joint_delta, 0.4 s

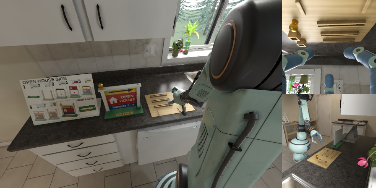R joints 54 1 140 -65 -23 -10, 319 -324 150, 62 -36 -70, 73 59 35, 60, tips 0 -38 146, 33 19 146, -33 19 147. Torso joints 285. Base. Head -37 41. Camera 39 160 634, 60 -45 -66, -60 -80 0

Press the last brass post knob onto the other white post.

R648648447465358380501t500500500i500500500m500500500 B500500500 E501500
